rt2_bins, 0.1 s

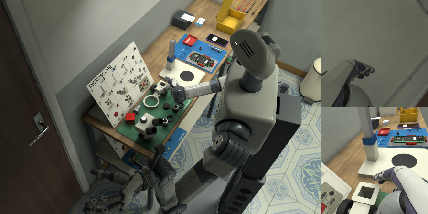R 445 -398 869, 68 -19 -71, -27 -96 0, 96, tips 15 -9 124, 24 102 125, 6 103 125, -10 40 66, -21 39 59. L 416 523 1480, 95 27 17, 32 -88 -35, 96, tips 15 12 123, 21 -106 124, 4 -106 125, -13 -107 122, -28 -104 102. Base. Camera 187 784 2241, 14 -59 -79, -96 -27 4

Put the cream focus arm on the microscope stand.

0 130 127 125 127 127 128 0 128 128 128 128 128 128 128 128 128 128 128 128 128 128 128 128 128 128 128 128 128 0 128 128 128 128 128 128 128 128 128 128 128 128 128 128 128 128 128 128
